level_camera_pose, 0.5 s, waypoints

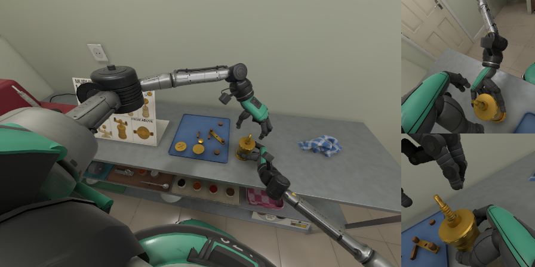R 187 517 348, -59 49 64, 74 0 67, 48, tips 15 13 124, 24 74 125, 5 77 125, -10 43 56, -22 42 51. L 184 393 350, 1 100 1, -83 1 55, 77, tips 16 -1 125, 24 -93 125, 6 -93 126, -10 -41 64, -22 -39 59. Base. Head 23 46. Camera 560, -2 76 65, 100 2 0
R547629337441549564574500567048t500500500i500500500m500500500r500500500l500500500 L546598337501600501417501555077t500500500i500500500m500500500r500500500l500500500 B500500500 E500500

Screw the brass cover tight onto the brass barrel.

R547629337441549564574500567051t500498500i500502500m500501500l501499501 L543591340501600500406501535047t499485500i500518500m500518500r500501501l501501500
